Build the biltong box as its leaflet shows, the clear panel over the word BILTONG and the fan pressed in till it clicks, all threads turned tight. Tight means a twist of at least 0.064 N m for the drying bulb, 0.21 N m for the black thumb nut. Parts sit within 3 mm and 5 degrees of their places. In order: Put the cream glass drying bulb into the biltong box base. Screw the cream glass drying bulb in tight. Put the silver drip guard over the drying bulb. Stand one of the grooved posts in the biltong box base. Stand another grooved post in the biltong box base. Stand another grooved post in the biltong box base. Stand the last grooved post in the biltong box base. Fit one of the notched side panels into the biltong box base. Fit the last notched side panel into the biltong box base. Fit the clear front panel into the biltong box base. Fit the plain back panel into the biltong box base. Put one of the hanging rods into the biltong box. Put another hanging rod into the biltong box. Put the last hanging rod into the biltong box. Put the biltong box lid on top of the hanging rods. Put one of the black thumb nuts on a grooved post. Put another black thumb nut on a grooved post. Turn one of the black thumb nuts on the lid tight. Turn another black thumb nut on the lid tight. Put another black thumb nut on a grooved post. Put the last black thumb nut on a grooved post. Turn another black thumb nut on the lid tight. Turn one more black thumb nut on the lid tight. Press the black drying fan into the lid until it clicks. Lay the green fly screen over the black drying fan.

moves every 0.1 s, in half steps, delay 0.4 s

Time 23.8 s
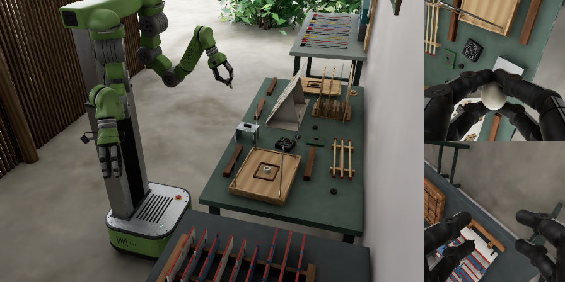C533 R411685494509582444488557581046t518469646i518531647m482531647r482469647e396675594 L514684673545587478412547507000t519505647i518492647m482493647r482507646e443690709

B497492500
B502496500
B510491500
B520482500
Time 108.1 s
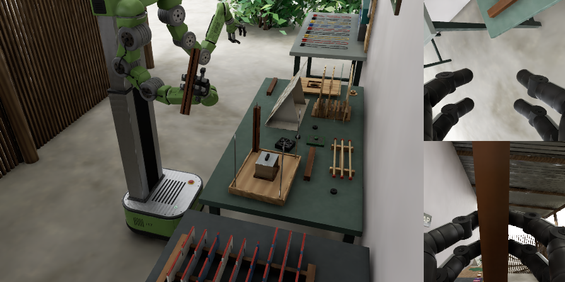C533 R477641576476440424405498531020t518482645i518518646m482519646r482483646e424684659 L541684849542582539440557444046t519531647i518469647m482469647r482531647e478691790

R525464545471496532500
R527468543471496532500
R530474538471496534500
R536492530473496535500
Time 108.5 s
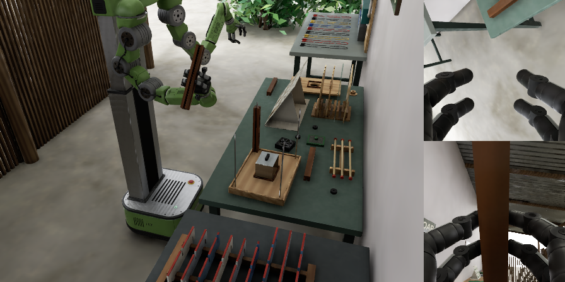C533 R480637580485430430405490530020t518482645i518518646m482519646r482483646e422684660 L541684849542582539440557444046t519531647i518469647m482469647r482531647e478691790

R543508525476498537500e489498505 Le500502500
R546518520476498539500
R547520517477498541500
R547522517477498540500
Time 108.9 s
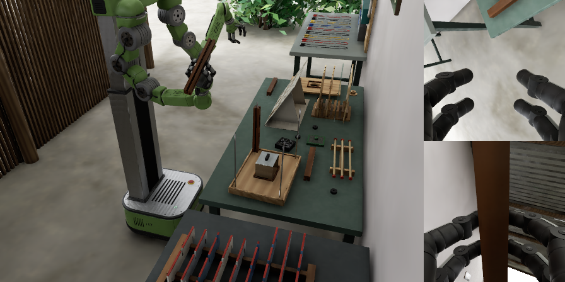C533 R487630589504417445409475531020t518482645i518518646m482519646r482483646e418685662 L541685849542582539440557444046t519531647i518469647m482469647r482531647e478691790

R548522519477498541500
R547522517477500541500
R546522514477500541500
R542526502475502543500
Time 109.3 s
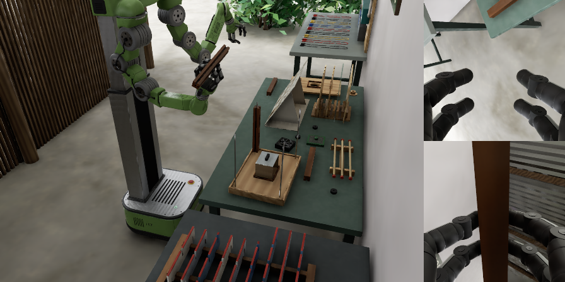C533 R498634594529413459418456536020t518482645i518518645m482519646r482483646e416685662 L541685849542582539440557444046t519531647i518469647m482469647r482531647e478692791

R537532491476506545500
R534536480476508545500
R530538472474510545500
R530538470474510545500
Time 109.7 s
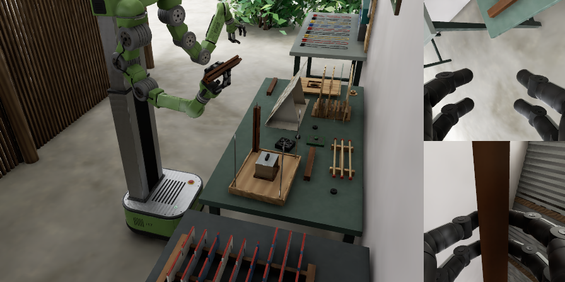C533 R508638598550418471431442543020t518482645i518518645m482518646r482483646e415685662 L541684849542582539440557444046t519531647i518469647m482469647r482531647e478691791

R530538470476510545500
R530536472474512545500
R526536469472514546500
R512528464466518547500r500542474
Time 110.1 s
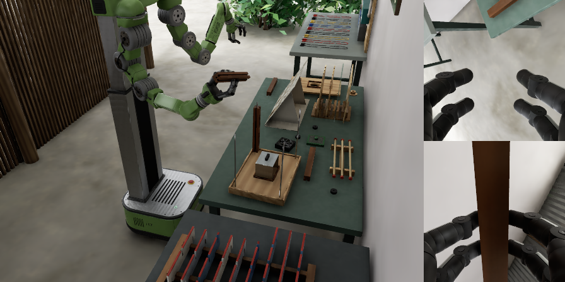C533 R517647594575436482457433560020t518482645i518518645m482518646r482483646e416684661 L541684849542582539440557444046t519531647i518469647m482469647r482531647e478691791

R497518460460522549500
R481510455454528548500e492482502
R472506451448532549500e493494504
R470504452446532548500e493498504
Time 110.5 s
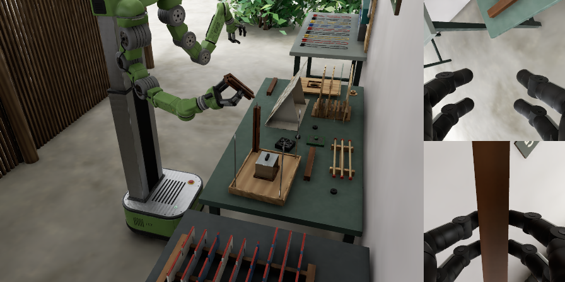C533 R524656589590460485484436576020t518482645i518518645m482518646r482483646e418681658 L541684849542582539440557444046t519531647i518469647m482469647r482531647e478691791

R470502454449532545500e497496503
R477502462459526536500e499498502
R483500471470520528500e499498502
R490500484485510516500
